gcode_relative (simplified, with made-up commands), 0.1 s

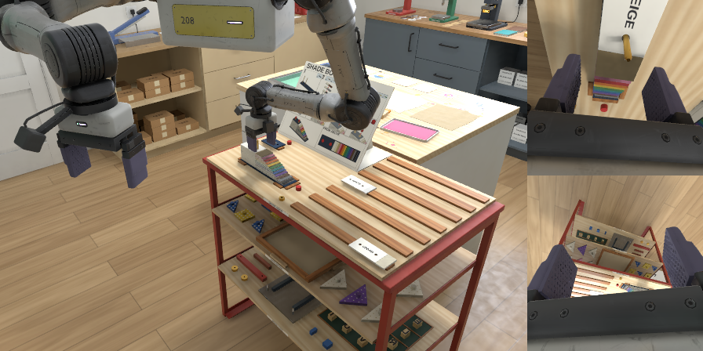R 593 57 438, 0 0 -100, 0 -100 0, 94. L -179 12 111, 0 0 -100, -84 54 0, 67. Base. Camera 1046 479 757, -81 -31 -51, -34 94 -3

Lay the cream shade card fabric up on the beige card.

T2 G91 G1 X14.2 Y17.6 Z-0.2
